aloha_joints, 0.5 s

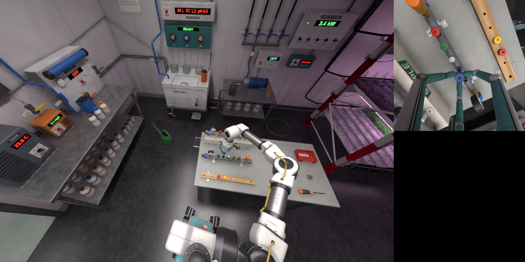R joints 96 21 -113 68 -77 73 95, 615 -49 121, -1 0 -100, -63 78 0, 20, tips 0 -17 199, 15 9 199, -13 8 199. Torso joints 459. Base. Camera 52 17 1117, 58 18 -80, 30 -96 0
[1.670, 0.358, -1.969, 1.179, -1.340, 1.277, 1.655, 0.12, 0.000, -0.017, 0.199, 0.015, 0.009, 0.199, -0.013, 0.008, 0.199, 0.459, 0.000, 0.000, 0.000]

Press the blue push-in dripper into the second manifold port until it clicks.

[1.639, 0.377, -1.969, 1.193, -1.360, 1.225, 1.658, 0.03, 0.000, -0.008, 0.197, 0.004, 0.002, 0.195, -0.003, 0.000, 0.195, 0.459, 0.000, 0.000, 0.000]
